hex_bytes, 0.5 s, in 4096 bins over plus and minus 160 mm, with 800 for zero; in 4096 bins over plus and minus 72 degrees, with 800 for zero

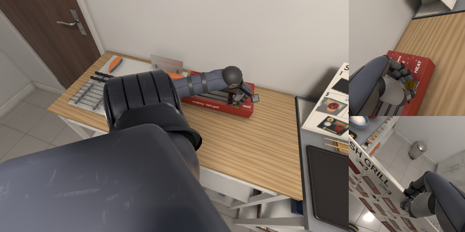R 462 312 -318, -19 98 8, 89 21 -40, 0, tips 15 39 124, 21 54 125, 4 50 126, -12 46 121, -27 50 109. L 287 563 453, 0 100 0, -83 0 -56, 16, tips 19 -31 124, 24 -62 126, 6 -62 124, -10 -41 57, -21 -41 52. Base. Head 73 56. Camera 646, 0 83 56, 100 0 0

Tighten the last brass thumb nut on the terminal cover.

7FA7FD7FC800800800FFF8008008008008008008008008008008008008008008008057F480380A7FF8A7FE47E87B27DF7F78287EA7FA8237F97FF7F27F37FE7FA7F4800800800800800
